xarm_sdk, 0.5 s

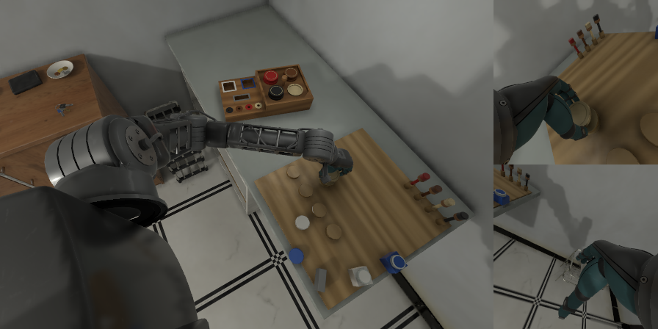R 368 -465 928, 0 0 -100, 100 0 0, 96, tips 15 -12 123, 21 106 124, 4 106 125, -13 107 122. L 549 256 815, 0 0 -100, -100 9 0, 52, tips 15 -12 124, 24 -78 125, 6 -78 125, -10 -42 56. Base. Head 72 64. Camera 179 59 1501, 14 42 -90, 95 -31 0
right.set_servo_cartesian([367.9, -464.8, 928.4, 180.0, 0.0, 90.0])
right.set_gripper_position(850)
right.move_thumb(15.0, -12.1, 123.1)
right.move_index(21.1, 105.7, 124.2)
right.move_middle(4.0, 106.4, 125.3)
right.move_ring(-12.5, 106.7, 121.6)
left.set_servo_cartesian([548.8, 255.8, 815.5, -179.9, 0.2, -95.0])
left.set_gripper_position(456)
left.move_thumb(15.4, -11.9, 124.2)
left.move_index(24.3, -78.3, 125.0)
left.move_middle(6.3, -78.4, 125.1)
left.move_ring(-9.8, -42.2, 55.9)
base.move(0.0, 0.0, 0.0)
head.move(71.9, 64.0)

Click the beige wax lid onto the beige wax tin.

right.set_servo_cartesian([367.5, -465.2, 928.5, 180.0, 0.0, 90.0])
right.move_thumb(14.9, -12.0, 123.1)
right.move_index(21.1, 105.6, 124.3)
right.move_middle(3.9, 106.3, 125.3)
right.move_ring(-12.6, 106.7, 121.6)
left.set_servo_cartesian([541.9, 249.6, 803.8, -180.2, 0.7, -95.0])
left.set_gripper_position(327)
left.move_thumb(16.3, -35.6, 120.2)
left.move_index(22.8, -66.0, 123.1)
left.move_middle(6.3, -65.9, 122.0)
left.move_ring(-9.7, -41.9, 56.6)
base.move(0.2, 0.0, 0.0)
head.move(71.8, 64.0)
